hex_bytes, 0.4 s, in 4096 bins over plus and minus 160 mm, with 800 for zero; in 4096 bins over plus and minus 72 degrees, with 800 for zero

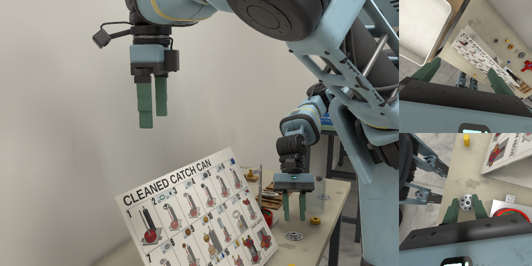R 263 452 937, -5 85 -53, -100 0 10, 32. L -82 104 630, 0 100 0, 10 0 99, 110. Base. Camera 515, 0 21 98, 100 2 0

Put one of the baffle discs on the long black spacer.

7E57FF83A8058007FEB57800800800800800800000800800800
